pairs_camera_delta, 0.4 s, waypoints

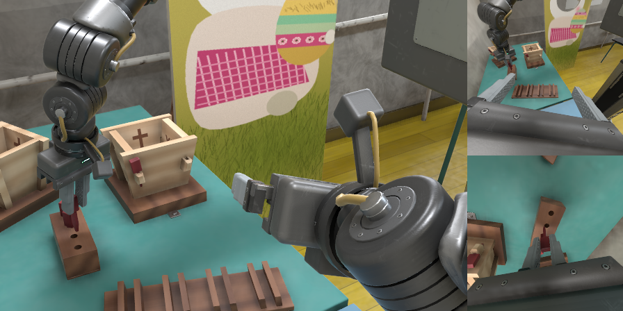R -273 80 886, -19 79 58, -57 39 -72, 18. L 65 38 505, -21 -10 97, 96 16 22, 110. Base. Camera 617, 0 -88 -48

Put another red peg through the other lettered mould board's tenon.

R: position x=+124 y=-83 z=+64 rotation rx=-0.7 ry=+10.1 rz=+13.8 grip=-18 | L: position x=+0 y=+0 z=+0 rotation rx=-0.1 ry=+0.0 rz=+0.0 | base forward=+0 left=+0 turn_left=+0.0
